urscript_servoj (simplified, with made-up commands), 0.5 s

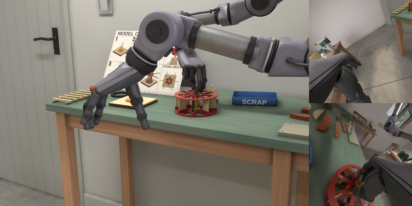R joints 47 11 35 33 -110 -134, 519 -319 905, 0 0 -100, -62 79 0, 26, tips 17 26 124, 22 68 125, 5 68 125, -12 43 56, -28 40 51. L joints 19 -5 87 -5 -69 0, 589 235 947, 0 0 -100, -100 0 0, 96, tips 15 12 123, 26 -105 124, 5 -106 125, -16 -106 122, -40 -102 103. Torso joints 741. Base. Camera 297 950 1190, 27 -93 -25, -96 -28 -3
right: servoj([0.8252, 0.1855, 0.6082, 0.5750, -1.9129, -2.3404])
right: rq_move(185)
right: set_thumb([0.017, 0.026, 0.124])
right: set_index([0.022, 0.068, 0.125])
right: set_middle([0.005, 0.068, 0.125])
right: set_ring([-0.012, 0.043, 0.056])
right: set_little([-0.028, 0.040, 0.051])
left: servoj([0.3274, -0.0915, 1.5141, -0.0934, -1.1961, 0.0055])
left: rq_move(0)
left: set_thumb([0.015, 0.012, 0.123])
left: set_index([0.026, -0.105, 0.124])
left: set_middle([0.005, -0.106, 0.125])
left: set_ring([-0.016, -0.106, 0.122])
left: set_little([-0.040, -0.102, 0.103])
set_torso([0.741])
set_base([0.000, 0.000, 0.0000])

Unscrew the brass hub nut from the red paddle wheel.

right: servoj([0.6510, 0.2554, 0.9316, 0.7995, -1.8614, -1.9240])
right: rq_move(174)
right: set_thumb([0.016, 0.024, 0.124])
right: set_index([0.022, 0.069, 0.125])
right: set_middle([0.005, 0.069, 0.125])
right: set_ring([-0.012, 0.041, 0.064])
right: set_little([-0.027, 0.038, 0.058])
left: servoj([0.3266, -0.0916, 1.5149, -0.0935, -1.1962, 0.0055])
